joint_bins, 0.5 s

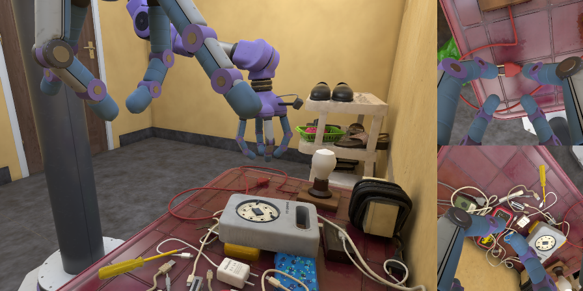R joints 29 15 80 68 -140 -31, 629 -385 850, 0 0 -100, 13 99 0, 15, tips 0 -22 174, 140 0 163, 0 13 172, -140 0 163. L joints 29 -10 49 18 -86 148, 660 142 640, 11 -3 -99, 44 -89 7, 54, tips 0 37 179, 36 0 179, 0 -36 179, -36 0 179. Camera 831 -609 893, -37 88 -29, 92 39 1

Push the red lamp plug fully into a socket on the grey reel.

128 128 128 128 128 128 44 128 128 128 129 128 127 128 128 128 127 128 127 128 130 108 116 163 131 72 128 128 128 128 128 128 128 128 128 128 128 128
